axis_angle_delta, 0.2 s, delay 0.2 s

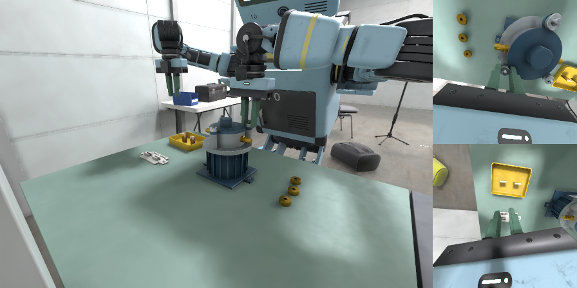R 429 -297 221, -1 0 -100, -30 95 0, 18. L 441 50 166, 1 -1 -100, 0 -100 1, 19. Base. Camera 915 335 311, -71 -61 -36, -65 76 -1

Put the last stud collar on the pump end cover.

right position: 0.0 0.0 0.0
left position: 0.0 0.0 0.0; rotation: -0.06 -0.89 -0.46 0.1; gripper: 1.3
base: 0.0 0.0 0.0
